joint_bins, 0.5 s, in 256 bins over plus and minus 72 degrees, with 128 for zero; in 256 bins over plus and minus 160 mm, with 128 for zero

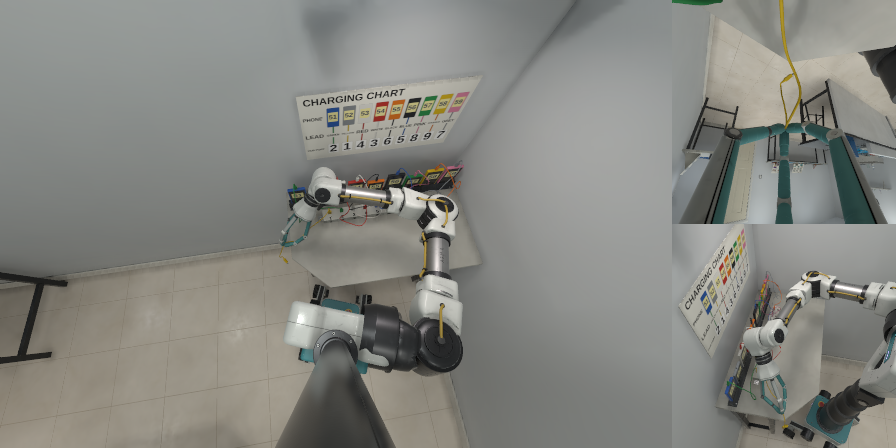R joints 75 9 -84 108 113 -67 -114, 269 254 171, -60 42 -68, -78 -51 36, 0, tips 0 -4 201, 6 6 200, -5 3 201. Torso joints 429. Base. Camera 39 8 1078, 35 7 -93, 20 -98 0

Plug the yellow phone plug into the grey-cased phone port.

126 126 128 127 128 129 127 14 128 128 128 128 128 128 128 128 128 128 128 128 128
